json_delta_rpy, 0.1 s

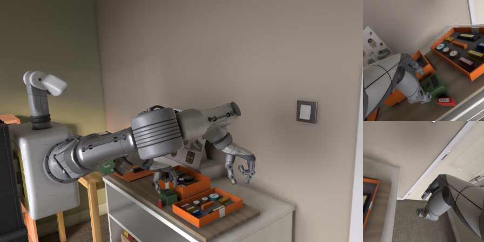R 549 -480 234, 0 0 -100, 87 -49 0, 16, tips 15 28 134, 16 74 135, 7 47 81, -11 44 71. L 517 -82 83, 14 -1 -99, -98 11 -14, 37, tips 13 -14 134, 16 -88 135, 7 -47 80, -11 -43 71. Base. Camera -212 -1167 665, 59 78 -21, 79 -61 -4

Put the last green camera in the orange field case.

{"left": {"position": {"x": -0.3, "y": 0.0, "z": -0.1}}}
